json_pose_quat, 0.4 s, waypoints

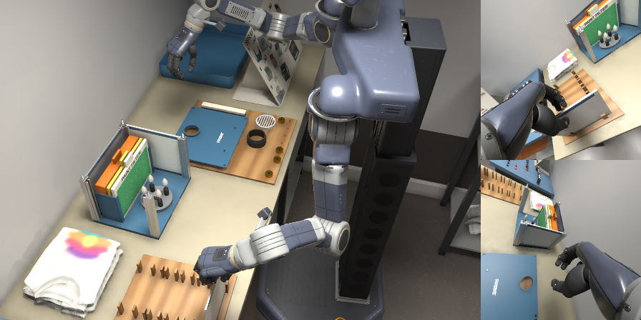R 533 -183 1083, 0 0 -100, 66 75 0, 27, tips 15 25 125, 24 67 125, 6 68 125, -10 40 66, -22 39 60. L 320 478 985, 5 -1 -100, -99 12 -5, 19, tips 15 -30 124, 24 -64 125, 6 -64 125, -10 -40 66, -21 -39 60. Base. Camera 174 1111 2055, 10 -69 -72, -99 -14 0
{"right": {"position": [0.533, -0.183, 1.083], "rotation": [0.001, -0.355, -0.935, 0.000], "gripper": 0.027, "thumb": [0.015, 0.025, 0.125], "index": [0.024, 0.067, 0.125], "middle": [0.006, 0.068, 0.125], "ring": [-0.010, 0.040, 0.066], "little": [-0.022, 0.039, 0.060]}, "left": {"position": [0.320, 0.478, 0.985], "rotation": [0.016, -0.665, 0.747, -0.021], "gripper": 0.019, "thumb": [0.015, -0.030, 0.124], "index": [0.024, -0.064, 0.125], "middle": [0.006, -0.064, 0.125], "ring": [-0.010, -0.040, 0.066], "little": [-0.021, -0.039, 0.060]}, "base": [0.000, 0.000, 0.000]}

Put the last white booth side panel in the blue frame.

{"right": {"position": [0.533, -0.184, 1.083], "rotation": [-0.001, -0.358, -0.934, -0.003], "ring": [-0.010, 0.041, 0.065], "little": [-0.021, 0.039, 0.060]}, "left": {"position": [0.320, 0.478, 0.986], "rotation": [0.017, -0.660, 0.751, -0.021], "gripper": 0.008, "thumb": [0.015, -0.035, 0.124], "index": [0.024, -0.057, 0.126], "middle": [0.006, -0.058, 0.125], "little": [-0.021, -0.039, 0.059]}}
